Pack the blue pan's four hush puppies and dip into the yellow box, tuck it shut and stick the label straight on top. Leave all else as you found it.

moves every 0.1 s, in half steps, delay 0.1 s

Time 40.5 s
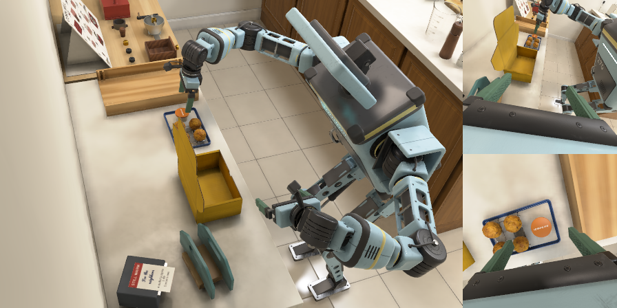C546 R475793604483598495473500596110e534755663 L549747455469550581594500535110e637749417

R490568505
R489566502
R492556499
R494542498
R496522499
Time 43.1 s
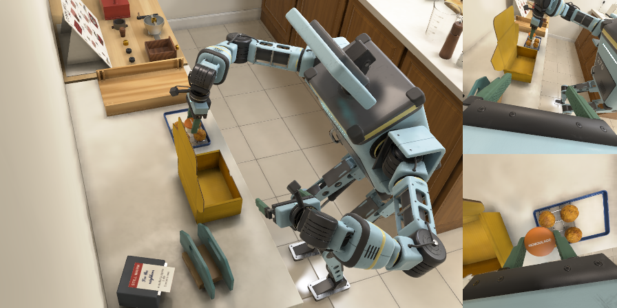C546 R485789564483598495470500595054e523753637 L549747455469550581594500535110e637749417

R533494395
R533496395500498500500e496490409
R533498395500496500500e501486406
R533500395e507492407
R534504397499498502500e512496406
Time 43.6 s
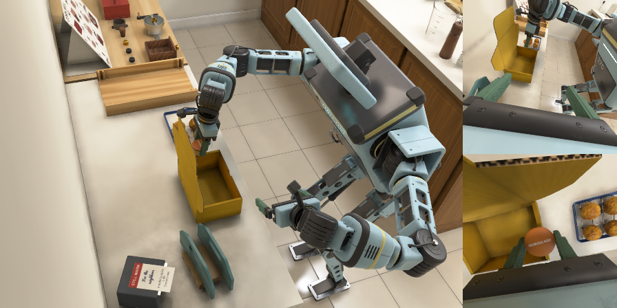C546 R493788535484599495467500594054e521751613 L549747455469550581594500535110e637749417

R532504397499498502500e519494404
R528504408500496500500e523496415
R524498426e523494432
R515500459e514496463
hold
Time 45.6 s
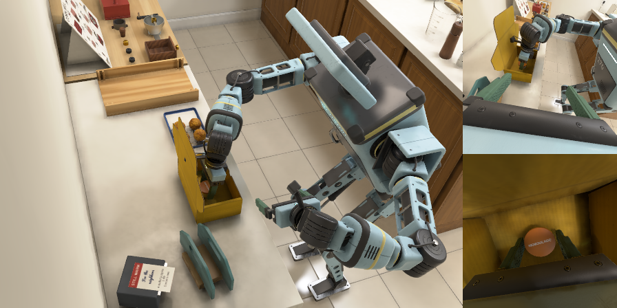C546 R500811512484598494465500594063e526761590 L549747455469550581594500535110e637749417

R505428504
R506406513
R504404525500498500507e492448521
R496430552500486500500
R490464579501474498500
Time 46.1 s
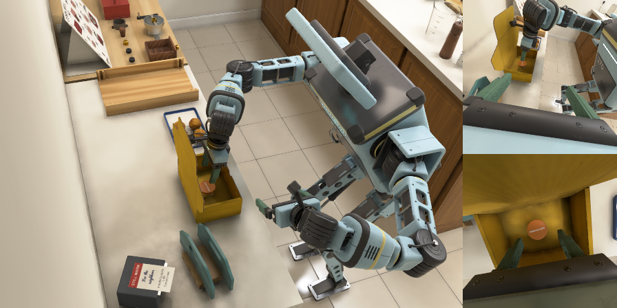C546 R501793515483598494465500594069e525752592 L549747455469550581594500535110e637749417

R484488599501468498500
R482496606500466500500
R481502608500466500500e494508609
R481504608501466498500e503506612
R481512608503468499500
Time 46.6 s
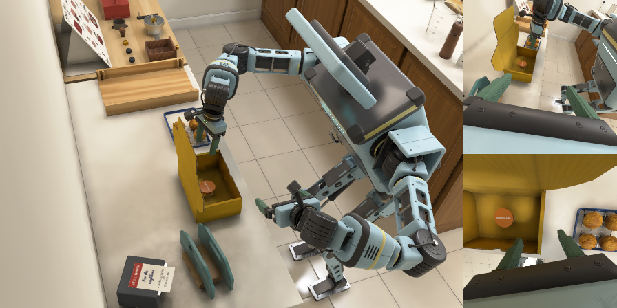C546 R497788540486598489440500580070e521753619 L549747455469550581594500535110e637749417

R482520604500468500500
R483528603500468500500
R484528599501470498500
R487526587501474498500
R489522569502478501500e523504558
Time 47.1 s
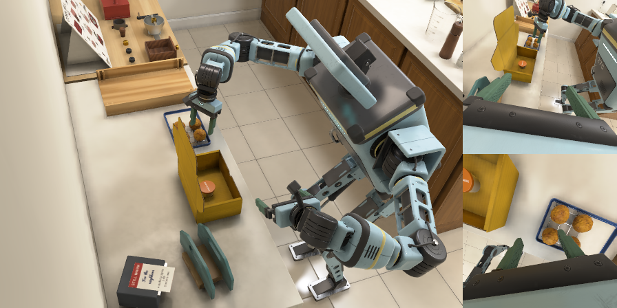C546 R492794571490598485418501557070e526757645 L549747455469550581594500535110e637749417

R494512538502488501500
R498502512500496500500
hold
R500500500
R500504500
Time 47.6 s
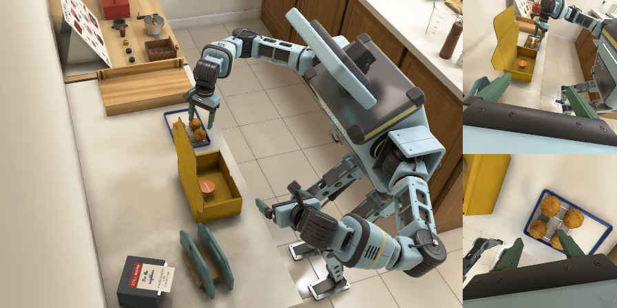C546 R491796578491598485413500550070e529758654 L549747455469550581594500535110e637749417

R501522496
R504542491
R502552488
R497548490
R496542492
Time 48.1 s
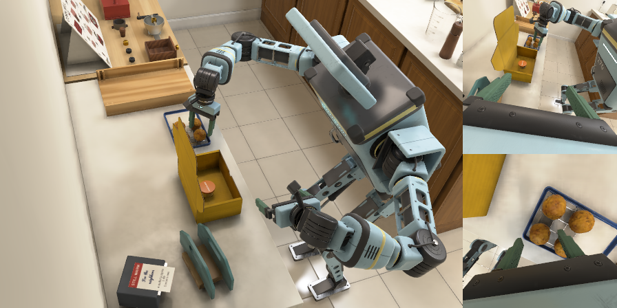C546 R492805576491598485413500550070e529761653 L549747455469550581594500535110e637749417

R498532495
R499518497
hold
hold
R500500500500498500471
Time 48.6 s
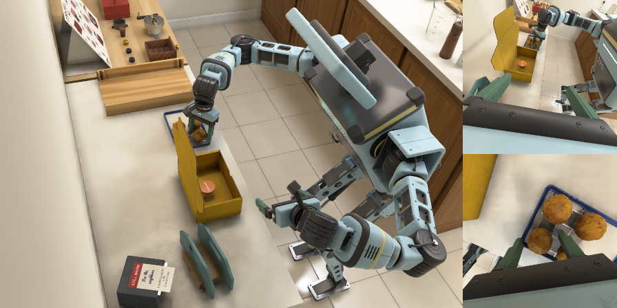C546 R491810575491598485413500550070e529764652 L549747455469550581594500535110e637749417

hold
R500500500500500500500
hold
R502494501
R502470501
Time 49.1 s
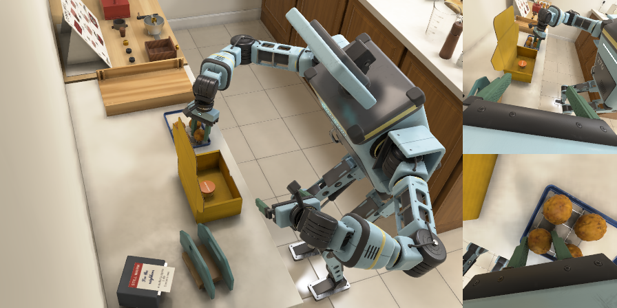C546 R491810575491598485413500549044e529764652 L549747455469550581594500535110e637749417

R503440499
R504422482500502500500e489462483
R504418461
R504436433499506502500
R503458412497508501500
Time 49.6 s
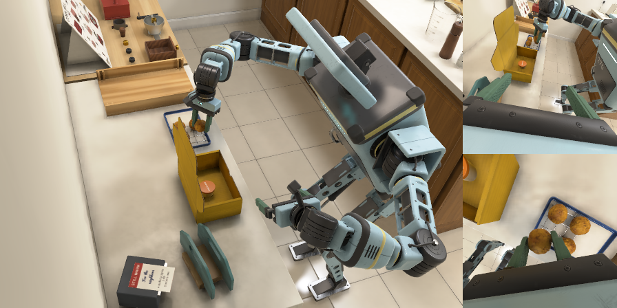C546 R492793569491598485414500551043e527757648 L549747455469550581594500535110e637749417

R504476399497508501500
R505484395497508501500
R510492395497510503500e488486412
R511498395497510503500
R511500395497510503500
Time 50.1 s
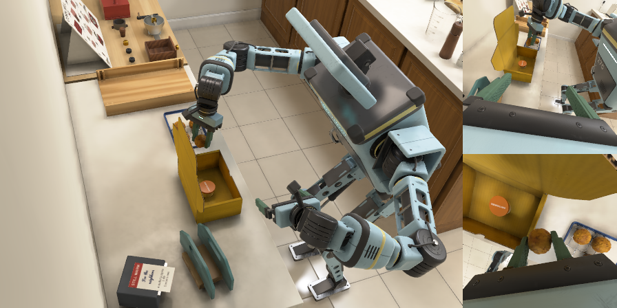C546 R493788545489598484418500557043e521754625 L549747455469550581594500535110e637749417

R511504395497510503500
R513504396497510503500
R513502396497510503500
R513502396497508503500e524488402
R512502400497508503500e531488407
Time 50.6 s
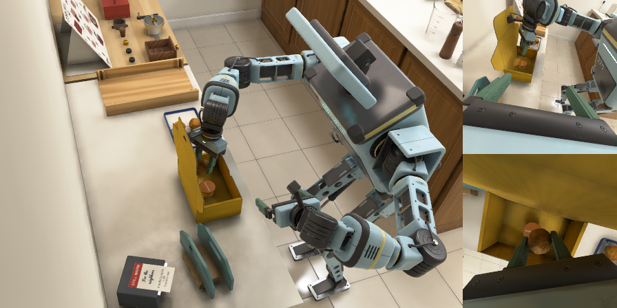C546 R496789514485597483424500565043e523753599 L549747455469550581594500535110e637749417

R510502412497508503500e533490416
R508502428497506503500e532494431
R505500459497504501500e520496463
hold
R497500501
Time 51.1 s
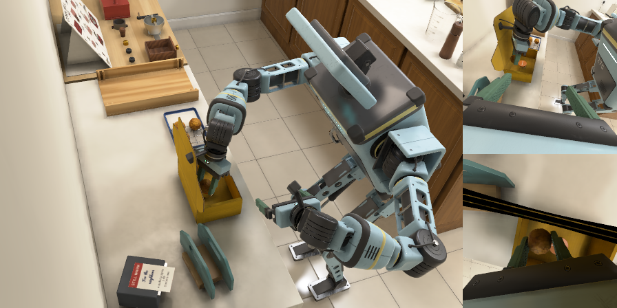C546 R498790496482597482428500569043e531750578 L549747455469550581594500535110e637749417

hold
hold
hold
hold
R500530500
R502560501
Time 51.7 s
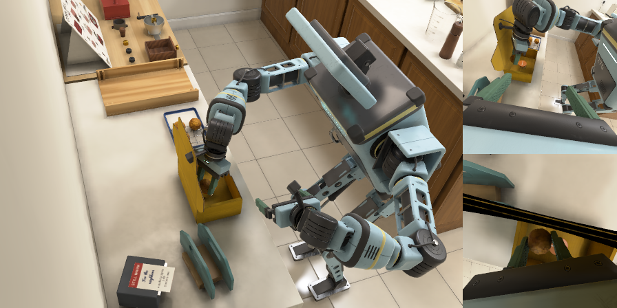C546 R498790496482597481428500569043e530750578 L549747455469550581594500535110e637749417

R502576501
R502574501
R503564499
R502550501
R500530500
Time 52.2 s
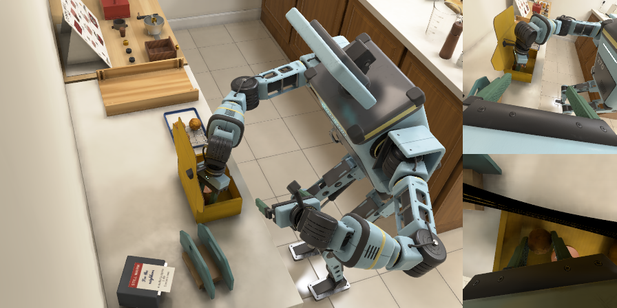C546 R498807496482597482428500569043e530760580 L549747455469550581594500535110e637749417

R500514500500500500508
hold
R500502500
hold
R502494501
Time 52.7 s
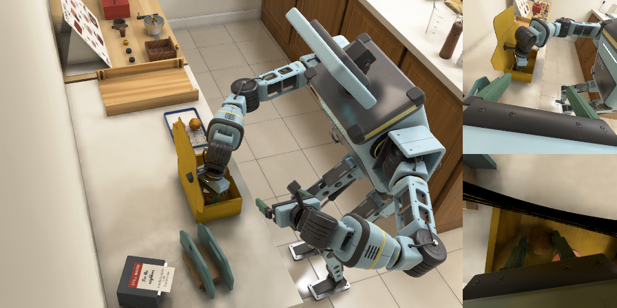C546 R498812496482597482428500569051e530763580 L549747455469550581594500535110e637749417

R502462505e493472506
R504426512
R504404523
R504404536500500500519
R496430563501506498500
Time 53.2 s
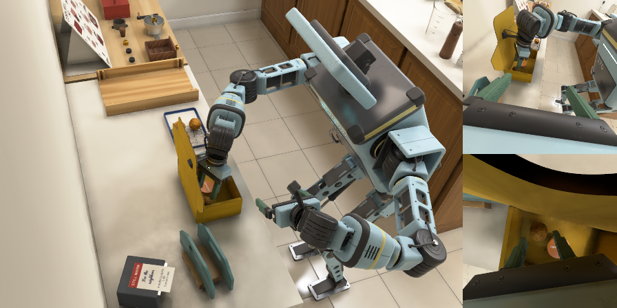C546 R500796500482597481428500569051e528755583 L549747455469550581594500535110e637749417

R487462591501514496500e471484583
R483484609501516496500e471494596
R483496613503516497500e477504600
R483502613503516497500e484510599
R482502611503516497500e492506602
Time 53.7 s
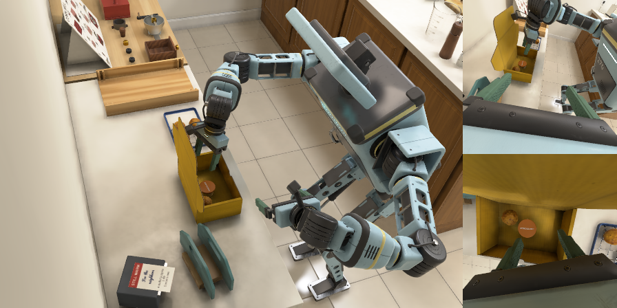C546 R497788525481597485437500577070e522752604 L549747455469550581594500535110e637749417

R481502613501516496500e497504599
R481504613501516496500
R482508611503516497500
R485514610504516495500
R484520611504516495500
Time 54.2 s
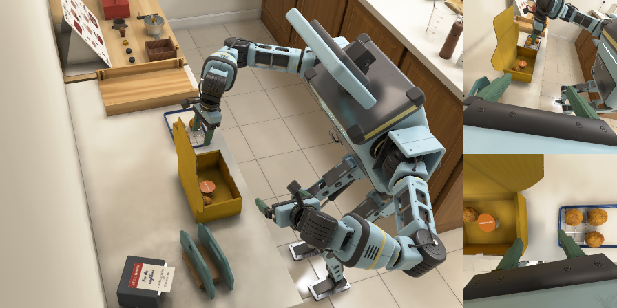C546 R492788552482598488448501585070e522754631 L549747455469550581594500535110e637749417

R482522611503516497500e525506586
R483522609503516499500e530504586
R485520603501516498500e533506578
R487518591501512496500e531508565
R488512572501510498500e528502551
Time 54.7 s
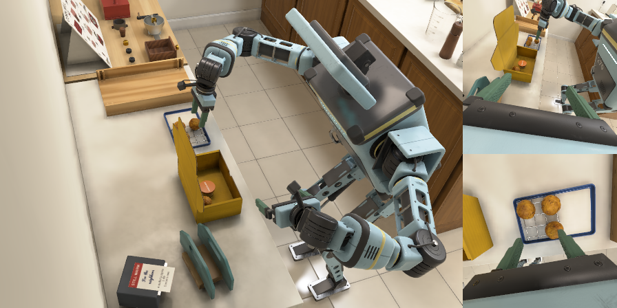C546 R489794582483598492461500592070e529756654 L549747455469550581594500535110e637750417

R493510542503506499500
hold
hold
hold
R500500500
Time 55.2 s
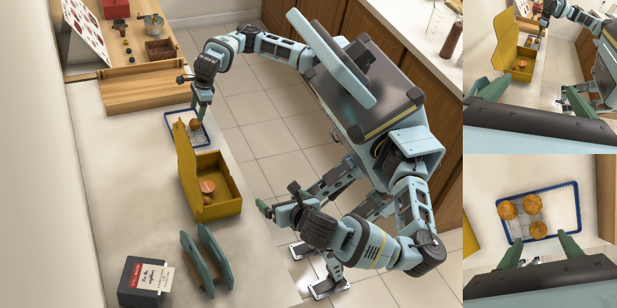C546 R487796592484598494465500594070e533757661 L549747455469550581594500535110e637749417

hold
R501512498
R500532494
R498548493
R496554494
R493548497
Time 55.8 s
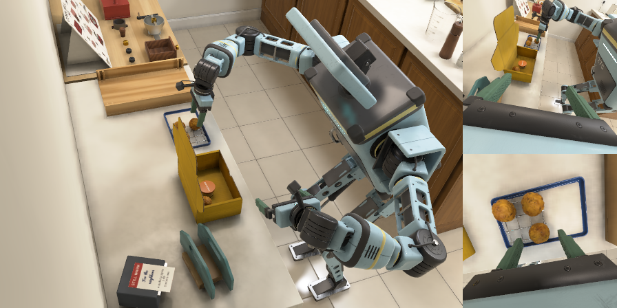C546 R487803590484598494465500594070e532759660 L549747455469550581594500535110e637749417

R494538498
R496524499
R498510499
R500502500
hold
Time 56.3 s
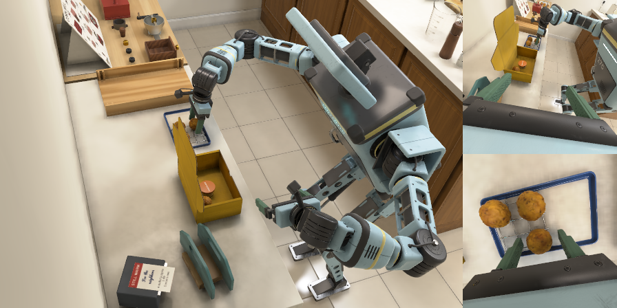C546 R486810590484598494465500594070e532763659 L549747455469550581594500535110e637749417

R500500500500500500471
hold
hold
hold
hold
hold
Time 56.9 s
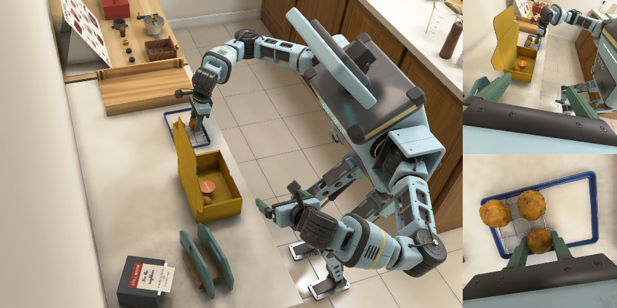C546 R486810590484598494465500594044e532763659 L549747455469550581594500535110e637749417

R502484501500500500497
R502454501
R506430489
R512418473e486464480
R520430448
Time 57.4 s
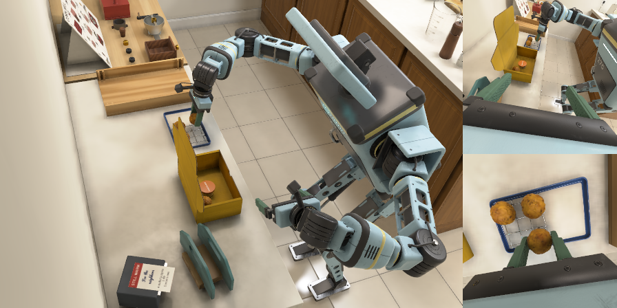C546 R486802589483598494465500594043e532760659 L549747455469550581594500535110e637749417

R525452422
R527474405
R527480399
R530484398e475486418
R532488399e479486413
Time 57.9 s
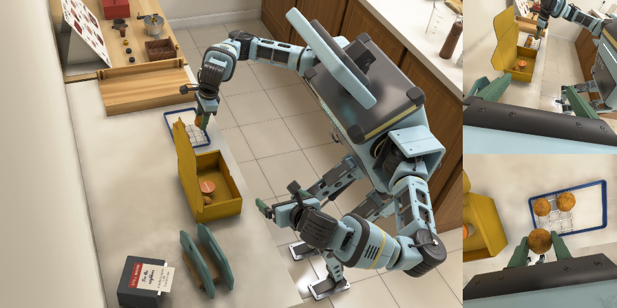C546 R492790569484598494465500594043e524755642 L549747455469550581594500535110e637749417

R531492401e484490411
R533498401498500499500e490494413
R535500402e495494411
R535500400e500494408
R535502400
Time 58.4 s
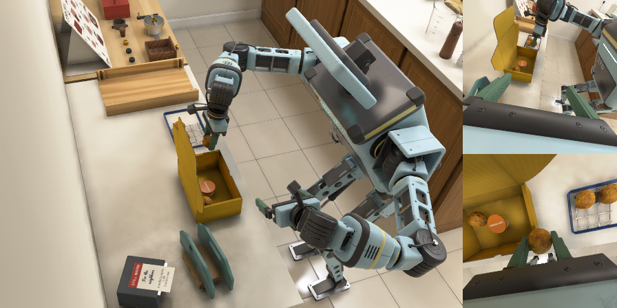C546 R501788542484599494465500594043e521752619 L549747455469550581594500535110e637749417

R533504401
R535504402
R535504402
R532502409e528490414
R527502423e529488423
